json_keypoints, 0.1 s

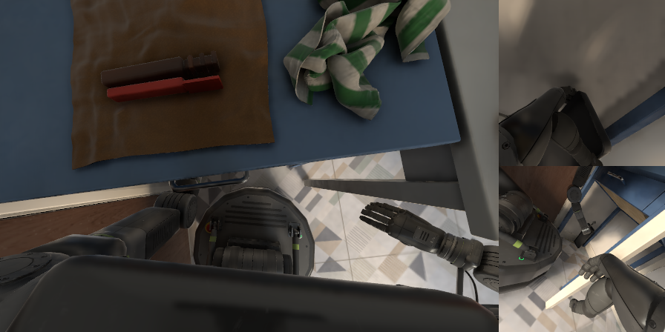R 200 -355 437, 8 19 -98, 38 90 21, 50, tips 15 14 124, 21 79 125, 4 79 125, -13 79 122, -27 82 110. L 567 408 302, 86 46 -21, 47 -88 -1, 96, tips 16 26 116, 21 -117 117, 5 -116 120, -12 -115 118, -29 -110 98. Base. Head 5 55. Camera 303 5 969, 7 5 -100, 7 -100 -5
{"right": {"points": [190.4, -377.8, 554.8, 186.7, -386.2, 430.1, 213.5, -323.1, 444.8], "thumb": [14.7, 14.1, 124.3], "index": [21.1, 79.0, 125.2], "middle": [4.1, 79.2, 125.4], "ring": [-12.5, 79.4, 121.8], "little": [-27.4, 81.6, 109.7]}, "left": {"points": [463.8, 352.8, 326.4, 594.5, 357.1, 300.8, 540.0, 459.5, 302.5], "thumb": [15.6, 26.0, 116.3], "index": [21.2, -116.9, 117.0], "middle": [4.6, -115.5, 120.3], "ring": [-11.7, -115.0, 117.6], "little": [-28.5, -110.4, 98.1]}, "base": [0.0, 0.0, 0.000], "head": [0.087, 0.958]}

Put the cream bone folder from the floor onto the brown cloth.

{"right": {"points": [190.3, -377.8, 554.9, 186.6, -386.1, 430.2, 213.5, -323.1, 444.8], "thumb": [14.7, 13.8, 124.3], "index": [21.0, 79.1, 125.2], "middle": [4.2, 78.9, 125.3], "ring": [-12.5, 79.6, 121.8], "little": [-27.3, 81.8, 109.6]}, "left": {"points": [457.4, 346.1, 326.6, 588.1, 353.0, 300.9, 531.5, 454.3, 302.7], "thumb": [11.1, 8.2, 122.3], "index": [20.9, -94.8, 124.0], "middle": [5.0, -101.8, 122.4], "ring": [-11.5, -102.8, 121.3], "little": [-28.5, -110.5, 98.4]}}
